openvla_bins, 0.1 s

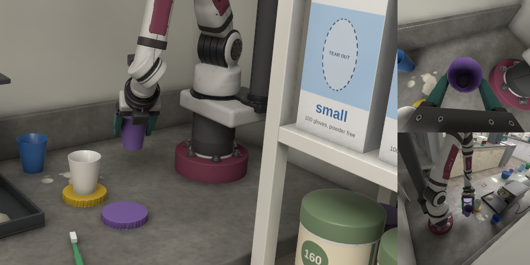R -144 -4 1308, -21 47 86, 97 -2 24, 57. Camera 552, 6 -94 -34

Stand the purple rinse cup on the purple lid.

128 130 119 129 115 123 181
